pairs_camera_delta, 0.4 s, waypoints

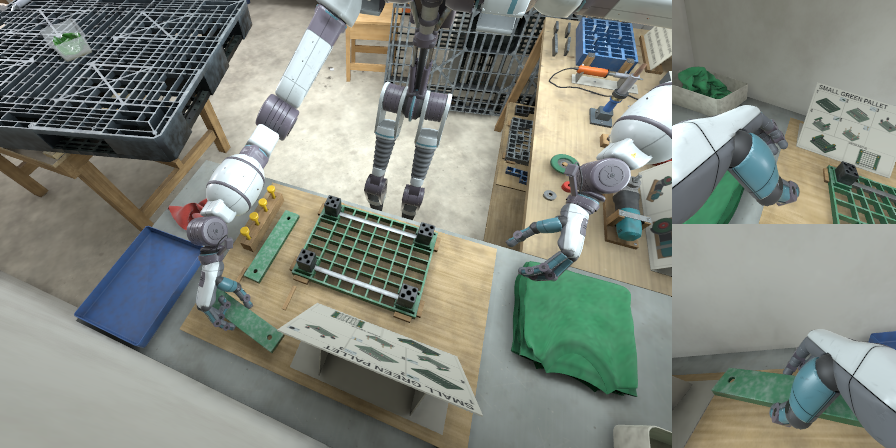R -279 258 885, 56 69 45, -56 72 -41, 31, tips 21 22 153, 22 93 155, 9 54 83. L 469 81 789, -67 45 59, -10 -85 52, 60, tips 21 -18 153, 30 -98 155, 6 -99 155. Base. Camera 1726, -5 -53 -85

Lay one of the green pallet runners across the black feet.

R: position x=+17 y=-58 z=-36 rotation rx=-0.5 ry=-3.4 rz=-6.0 grip=-15 thumb thumb_x=+1 thumb_y=+15 thumb_z=-2 index index_x=+2 index_y=-14 index_z=-2 middle middle_x=+0 middle_y=+1 middle_z=-4 | L: position x=+0 y=+1 z=+0 grip=+1 thumb thumb_x=+0 thumb_y=+0 thumb_z=+0 index index_x=+0 index_y=+1 index_z=+0 middle middle_x=+0 middle_y=+0 middle_z=+0 | base forward=+0 left=+0 turn_left=+0.0
